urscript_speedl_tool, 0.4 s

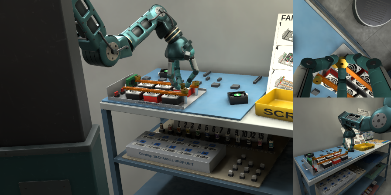R 71 467 1359, 0 100 -1, -95 0 30, 19, tips 0 -18 152, 15 9 152, -16 9 152. Base. Camera 1444, -4 35 94, 99 11 0

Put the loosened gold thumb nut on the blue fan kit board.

speedl(in_tool([0.032, -0.100, 0.091, -0.02, -0.01, 0.57]), a=5)
rq_move(247)
set_thumb([0.000, 0.000, 0.000])
set_index([0.000, 0.000, 0.000])
set_middle([0.000, -0.003, 0.000])
set_base([0.000, 0.000, 0.000])
